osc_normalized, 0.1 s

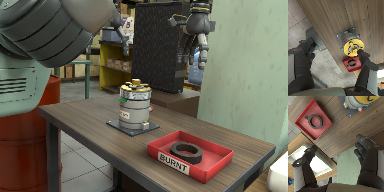R 569 -220 266, -1 0 -100, 59 81 -1, 104, tips 0 -61 145, 23 60 147, 0 60 147, -23 60 147. L 455 68 274, 1 1 -100, 83 -55 0, 118, tips 0 69 145, 23 -67 147, 0 -67 147, -23 -67 146. Base. Camera -112 -590 330, 75 62 -24, 65 -76 7

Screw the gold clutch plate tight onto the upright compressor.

done
